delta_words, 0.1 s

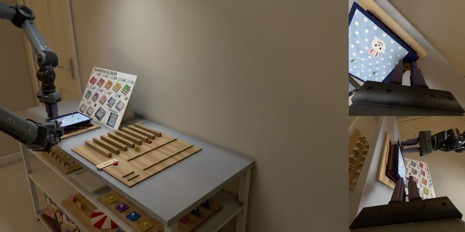R -536 472 1195, -9 5 99, -6 -100 5, 13. L -637 483 1373, 0 100 0, -97 0 25, 22. Base. Camera 555, 0 34 94, 100 1 0

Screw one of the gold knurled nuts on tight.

R right 0 L right 0 tipaway 0 open 13
